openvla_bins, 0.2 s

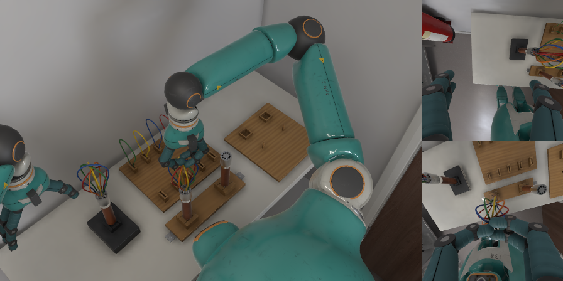R -62 53 1031, -4 63 77, 86 -38 35, 0, tips 0 -7 126, 12 4 128, -12 2 129. L -337 151 894, -2 60 80, 70 -57 44, 126, tips 0 75 145, 12 -74 147, -12 -74 147. Base. Camera 1155, 0 -60 -80

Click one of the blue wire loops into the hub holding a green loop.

128 127 127 128 128 128 0 128 128 128 128 128 128 128 128 128 128 128 128 128 128 128 255 128 128 128 128 128 128 128 128 128 128 128 128
